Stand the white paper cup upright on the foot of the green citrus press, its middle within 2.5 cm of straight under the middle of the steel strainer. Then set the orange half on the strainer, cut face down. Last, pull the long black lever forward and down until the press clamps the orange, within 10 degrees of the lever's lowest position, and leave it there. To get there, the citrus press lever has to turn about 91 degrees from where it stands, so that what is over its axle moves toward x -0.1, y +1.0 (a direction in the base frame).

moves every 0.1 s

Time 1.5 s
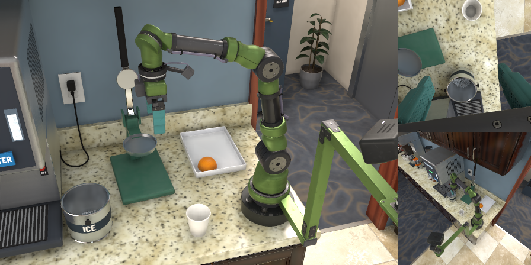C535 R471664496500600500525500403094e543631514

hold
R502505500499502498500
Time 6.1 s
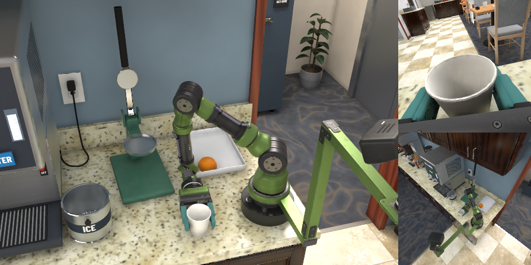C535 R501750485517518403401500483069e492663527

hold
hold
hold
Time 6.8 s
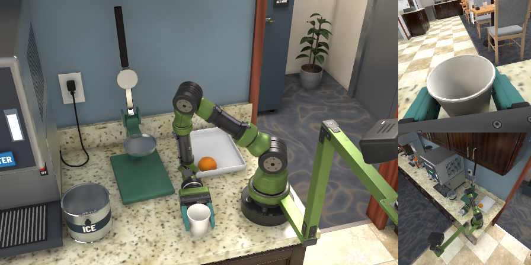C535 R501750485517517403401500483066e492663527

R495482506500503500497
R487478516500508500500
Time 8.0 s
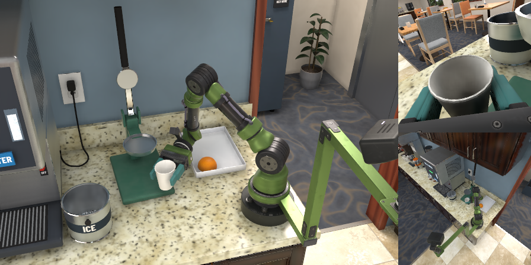C535 R468738527454517413411500546063e502658544

R466508540500517500500
R472508532500514500500e489514502
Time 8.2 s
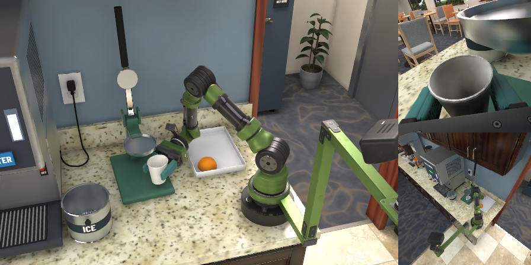C535 R460740535444517419418500557063e500661546

R480507522500510500500
R489504511500505500500
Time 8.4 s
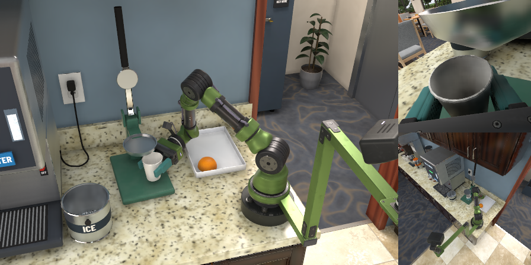C535 R457741540439517423422500562062e498664546

hold
hold
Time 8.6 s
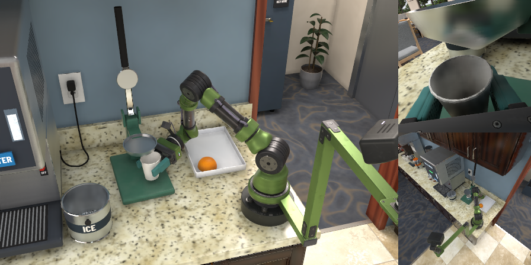C535 R455741542437517425423500564062e497664546

R500500499
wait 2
R490502500
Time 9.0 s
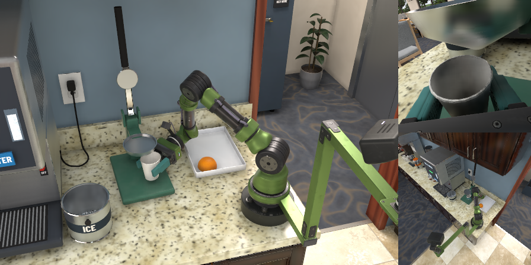C535 R455741541437517425423500564062e497664546

R482504500
R482507500
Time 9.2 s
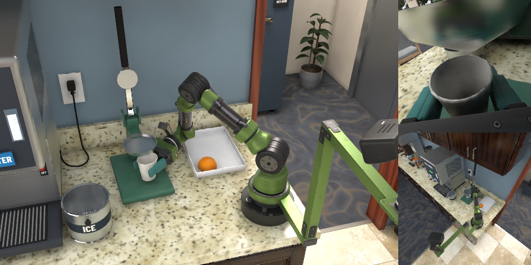C535 R452742542437517425423500564062e496666545

R487509501501501500500
R493506500
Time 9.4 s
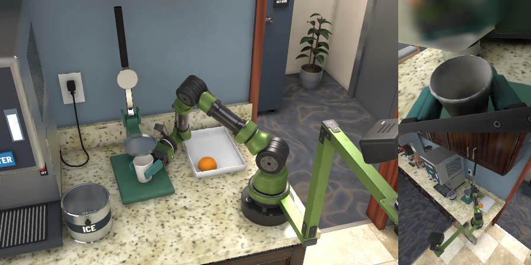C535 R448744542437517425424500564062e494668545

hold
hold
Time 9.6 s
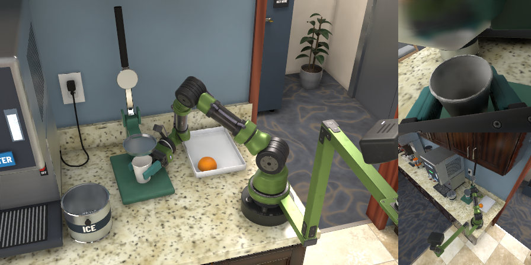C535 R447744542436518425424500565062e494668544

hold
R500500500500500500527
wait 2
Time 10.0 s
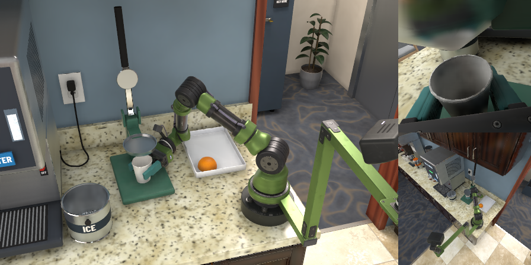C535 R447744542436518425424500565062e494668544

hold
hold
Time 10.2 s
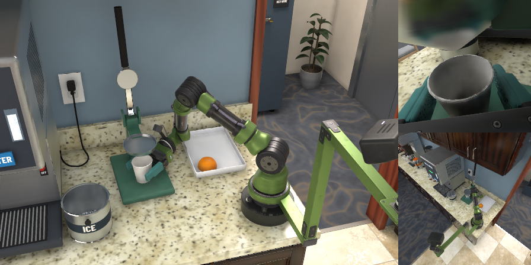C535 R447744542436518425424500565081e494668544

hold
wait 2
R509498510
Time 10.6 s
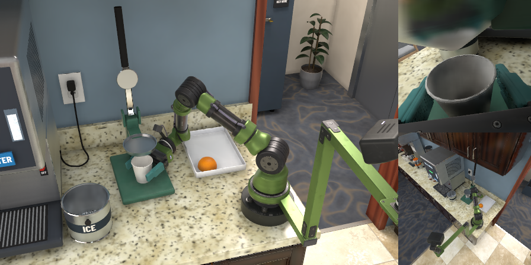C535 R447744542436518425424500565089e494668544

R518496521
R526495528502499498500
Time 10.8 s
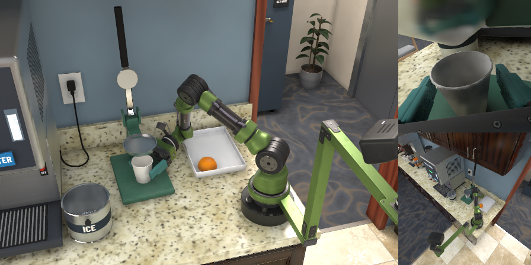C535 R451744546436518425424500565089e496668548

R530496528505498496500
R532498525510498493500
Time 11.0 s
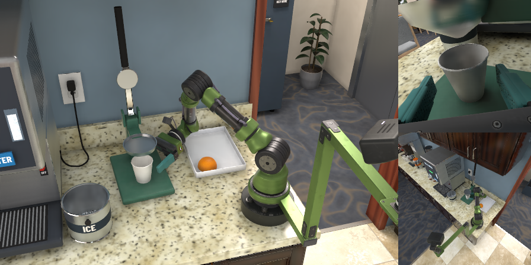C535 R457743552438522425423500564089e499666552

R532501519514497491493
R530503514516497490500
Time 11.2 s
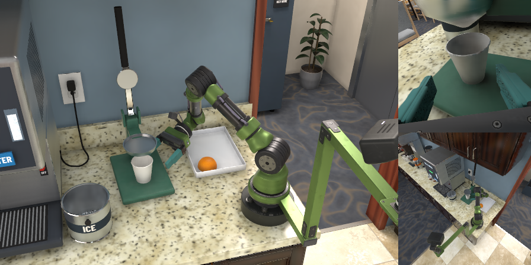C535 R463743556440530426422499563089e502662551

R528504511516496490500
R527504509516496490500e502486481
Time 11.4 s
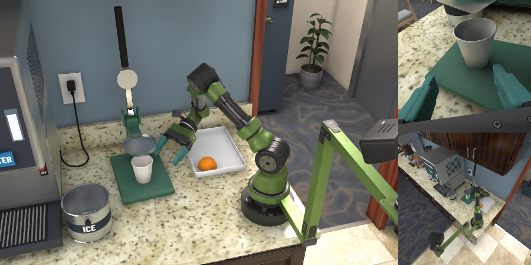C535 R471744559446546430420497560082e503659548

R527504509516496489500e501487479
R526503508516497489500e502487478
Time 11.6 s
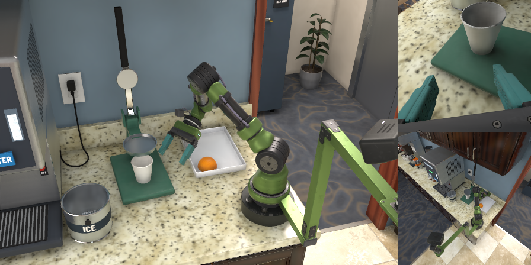C535 R477744561452559435418496557082e503656543

R526503508516497490500e503488478
R526504508516496490500
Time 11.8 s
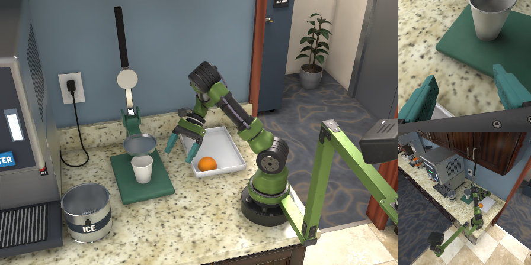C535 R482745563458570442417495555082e504653538

R526504508516496489500
R526503508515497489500
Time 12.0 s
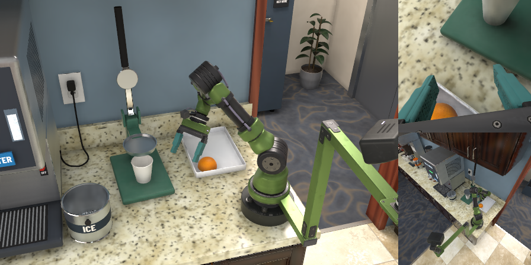C535 R488746564465579450415495552082e505651534

R526502508515497489500
R526502508516496490500
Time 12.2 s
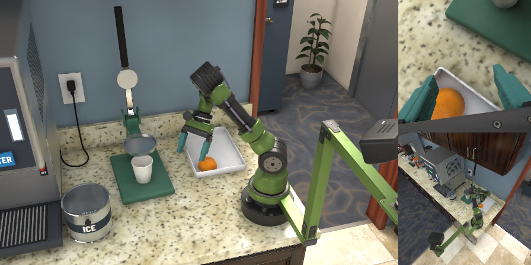C535 R494746566473587459413497550082e506649529

R525502508516496490500
R525502508516496489500e499498473
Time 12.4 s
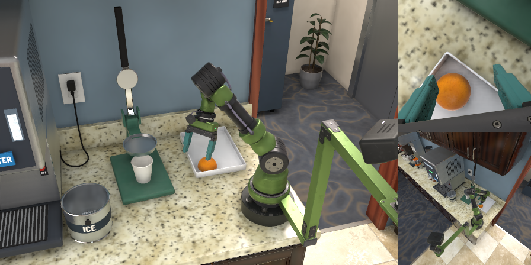C535 R499747568480593469412497547082e506647523

R525502508515497490500e497501473
R520501507512498492500
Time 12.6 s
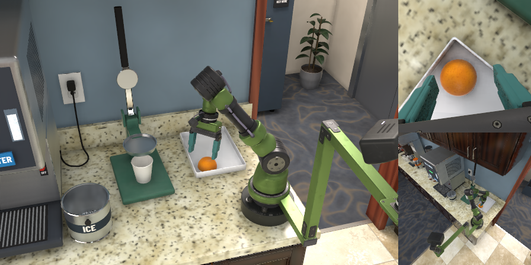C535 R504747570488597479410498544082e506647518

R514500505509498494500
R507500502
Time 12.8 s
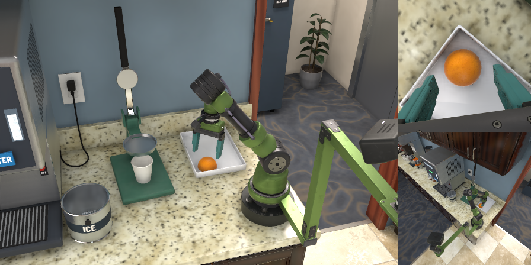C535 R507747571492599485410499544082e506648514

hold
R501500500500500499500
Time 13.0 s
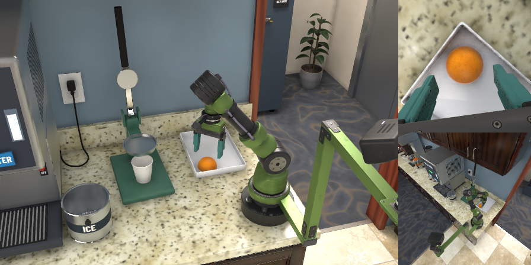C535 R508747571494599487410500543082e506648514

R500500500
hold
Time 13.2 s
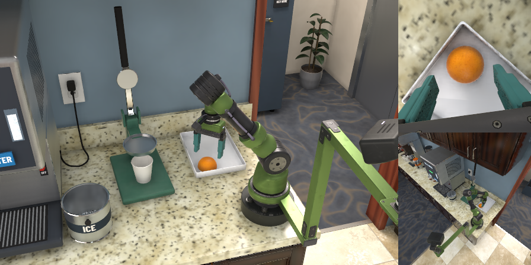C535 R508747571494599487410500543082e505648513

R500502500
R500509500
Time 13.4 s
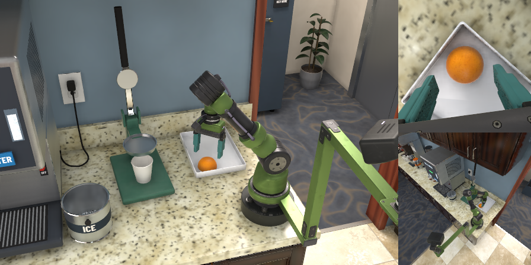C535 R508747571494599487410500543082e505648513

R501516499500500500496
R501522498
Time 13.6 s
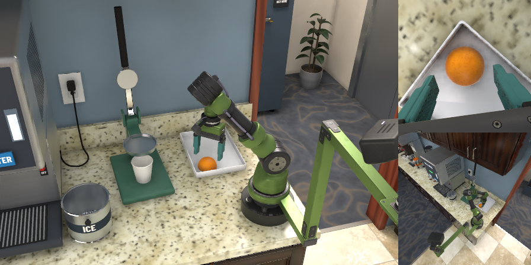C535 R508751571494599487410500543082e503649515

R501523498
R501519499
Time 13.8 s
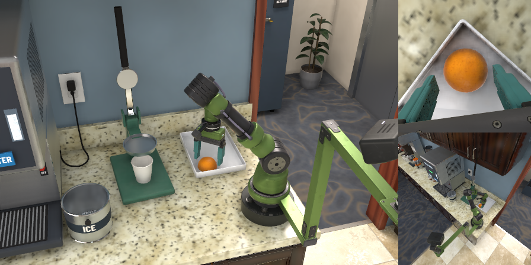C535 R509755571494599487410501543081e501652517

R500512500500500500496
R500506500
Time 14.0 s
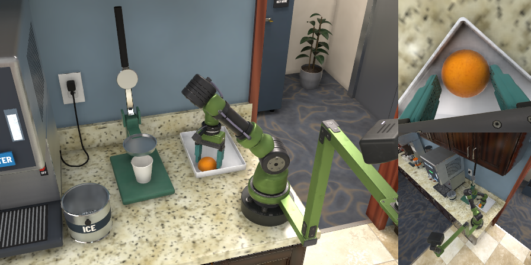C535 R509759571494599487410500543073e500653518

R500502500500500500496
hold
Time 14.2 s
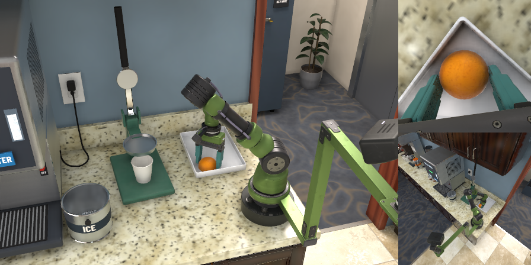C535 R509759571494599487410500543070e499653519

R500500500500500500496
hold
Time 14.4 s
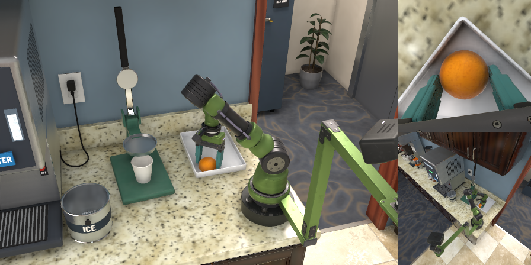C535 R509759571494599487410500543070e499653519

R500500500500500500496
hold
R500500500500500500496
hold
R500500500500500500506
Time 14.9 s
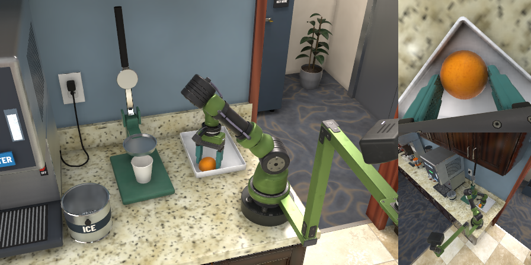C535 R509759570494599487410500543067e499653519

R500498500
R499488500
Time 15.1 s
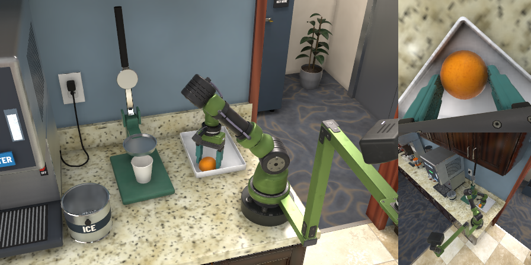C535 R509759570494599487410500543067e499653519

R498478499500500500506
R494471498
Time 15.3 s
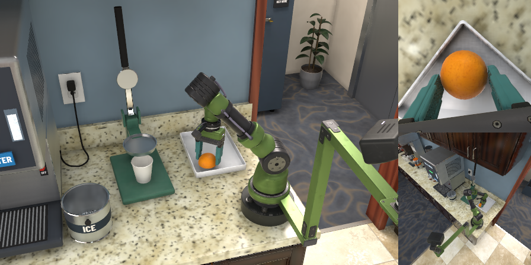C535 R508753570494599487410500543067e502651516

R488467496500501500500e515488478
R481463493e515490473
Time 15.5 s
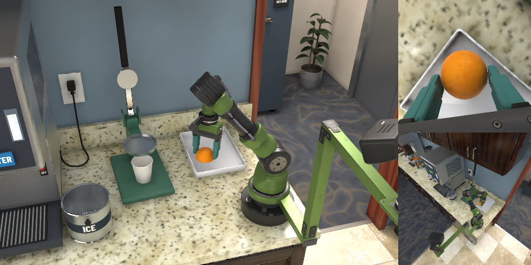C535 R505745569494599488410500543066e505648512

R475460490500501500500e516492473
R471459488500502500500e515493475
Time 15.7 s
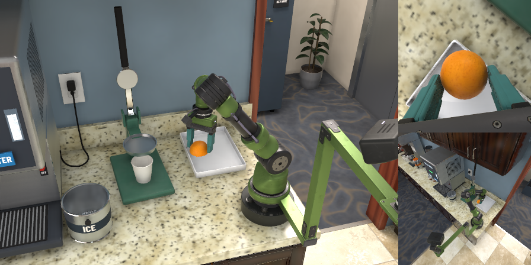C535 R501739568494599488410500544066e509646505

R469460487e513496479
R467461487499502500500e509498483
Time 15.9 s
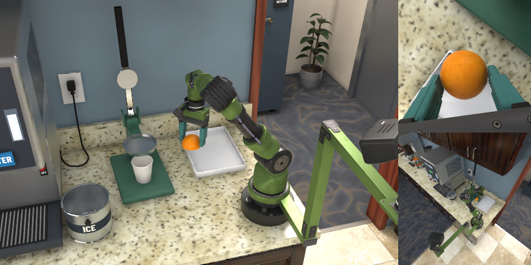C535 R492728564494599488411500545066e512645500

R466463487
R464466486500501500500
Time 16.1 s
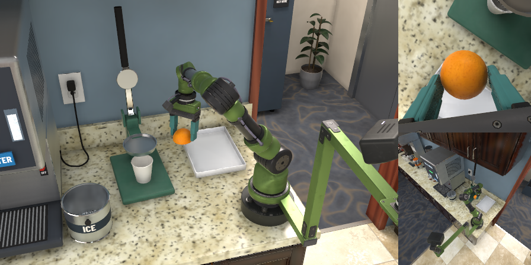C535 R485720561494599488411500546066e513645497

R462469485500502501500
R458476484
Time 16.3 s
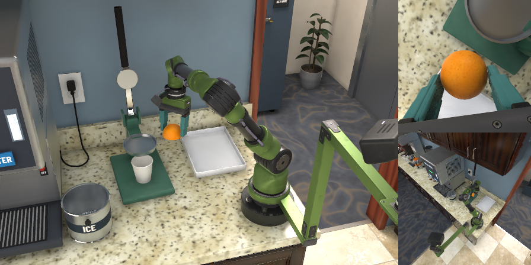C535 R479715559494599488412500547066e514645495

R455483482500502500500
R454492481500502500500
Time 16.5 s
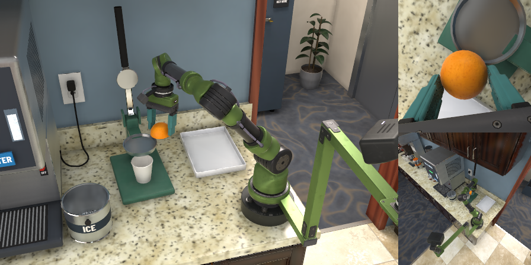C535 R469711555494599488413500549066e512647495

R455498482
R463501485499501501500e483515498
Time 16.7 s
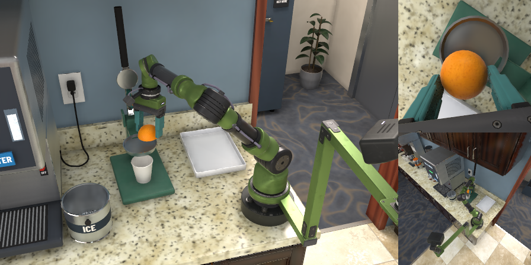C535 R459710551494599488413500550066e508650494

R474502489
R487501495
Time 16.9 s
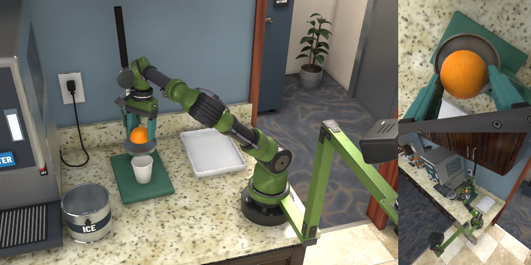C535 R453711548493599488413500550066e505653494

R496500499
hold
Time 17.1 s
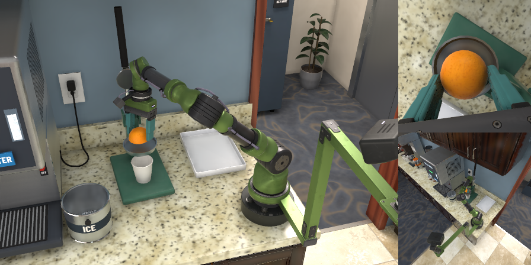C535 R452711548493599488413500550066e504653494

hold
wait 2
R500508499
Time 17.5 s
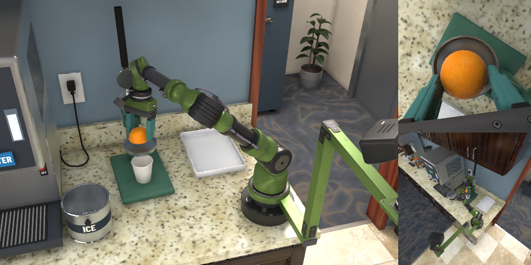C535 R452711548493599488413500550066e504653494

R500515498
R500516498
